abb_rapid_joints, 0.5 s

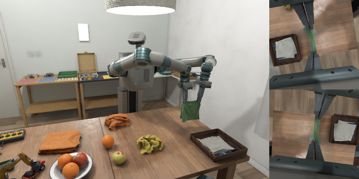R joints 113 0 -108 95 111 -64 12, 521 149 230, 2 12 -99, 97 -23 -1, 3. L joints 104 53 -99 112 103 -84 -46, 549 266 229, -3 -11 -99, -97 24 0, 3. Torso joints 663. Base. Camera 1359 -736 712, -84 45 -32, 47 88 0
T_ROB_R: MoveAbsJ [113.1,-0.4,-108.0,95.3,111.1,-64.3,12.2], vmax, fine, tool0;
T_ROB_R: g_MoveTo 3.2;
T_ROB_L: MoveAbsJ [104.2,53.0,-99.3,112.2,103.2,-84.2,-45.5], vmax, fine, tool0;
T_ROB_L: g_MoveTo 2.6;
Set_torso [662.7];
Set_base [0.0,0.0,0.0];

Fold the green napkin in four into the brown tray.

T_ROB_R: MoveAbsJ [113.3,-0.4,-108.0,95.6,111.0,-64.2,12.6], vmax, fine, tool0;
T_ROB_R: g_MoveTo 5.7;
T_ROB_L: MoveAbsJ [104.3,53.1,-99.3,112.6,103.2,-84.2,-45.3], vmax, fine, tool0;
T_ROB_L: g_MoveTo 4.3;
Set_base [69.8,-8.4,3.2];
